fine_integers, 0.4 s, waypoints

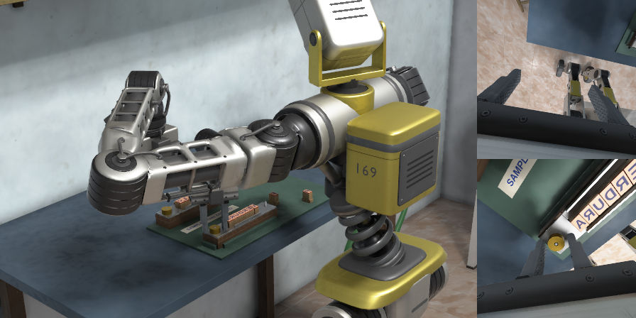R 393 26 55, 0 -1 -100, -56 -83 0, 36. L 287 295 272, 0 0 -100, 0 -100 0, 110. Base. Camera -811 1214 895, 64 -68 -37, -74 -68 -3
39286,2609,5543,29980,-9232,59,3563,28685,29520,27196,31415,4,1,11000,0,0,0

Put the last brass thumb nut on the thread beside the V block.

39318,2535,6142,29951,-9325,68,3610,28691,29522,27173,31415,3,2,11000,2,2,1
